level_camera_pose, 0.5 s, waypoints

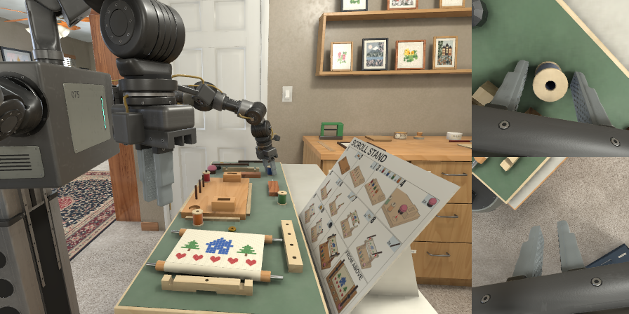R -110 135 336, -1 100 0, 82 0 -57, 18. L 159 360 1166, 24 96 11, 43 0 -90, 50. Base. Camera 399, 0 24 97, 100 1 0
R473534334499600500582500443018 L540590542524596511543500410050 B500500500

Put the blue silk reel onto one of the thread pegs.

L540590542524596511543500410000
